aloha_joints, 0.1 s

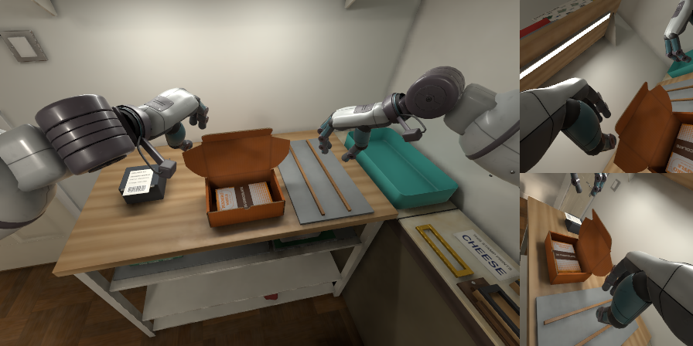R joints 70 70 -35 116 81 -57 -12, 689 -323 216, 20 2 -98, 68 72 15, 37, tips 22 30 153, 30 87 155, 6 86 154. L joints 96 51 -65 131 27 -61 46, 711 51 307, 56 -11 -82, -67 52 -53, 36, tips 21 -30 153, 30 -86 154, 6 -87 154. Torso joints 418. Base. Head -11 42. Camera 225 -16 597, 73 -14 -67, -19 -98 0
[1.677, 0.888, -1.134, 2.288, 0.467, -1.056, 0.807, 0.31, 0.021, -0.030, 0.153, 0.030, -0.086, 0.154, 0.006, -0.087, 0.154, 1.218, 1.229, -0.605, 2.025, 1.418, -1.001, -0.208, 0.31, 0.022, 0.030, 0.153, 0.030, 0.087, 0.155, 0.006, 0.086, 0.154, 0.418, 0.000, 0.000, 0.000, -0.192, 0.733]

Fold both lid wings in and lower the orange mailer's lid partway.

[1.746, 0.977, -1.168, 2.235, 0.728, -0.869, 0.565, 0.31, 0.021, -0.030, 0.153, 0.030, -0.086, 0.155, 0.006, -0.087, 0.154, 1.244, 1.184, -0.603, 1.967, 1.521, -1.034, -0.420, 0.31, 0.022, 0.029, 0.153, 0.030, 0.087, 0.155, 0.006, 0.086, 0.154, 0.418, 0.000, 0.000, 0.000, -0.194, 0.733]
